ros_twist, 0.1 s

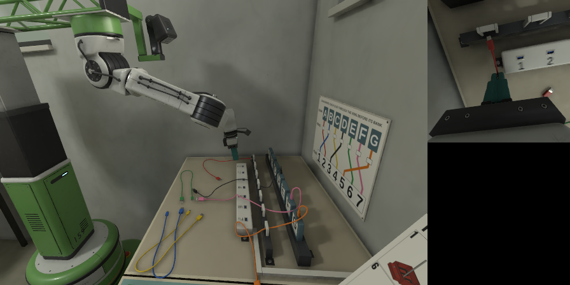R 757 271 57, 16 0 -99, -2 -100 0, 3. Base. Camera 751 -680 514, -10 93 -36, 99 9 -6

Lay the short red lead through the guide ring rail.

twist: {linear: {x: 0.091, y: -0.002, z: -0.001}, angular: {x: -0.01, y: 0.02, z: -0.01}}
gripper: {position: 0.000}
cmd_vel: {linear: {x: 0.000, y: 0.000}, angular: {z: 0.00}}
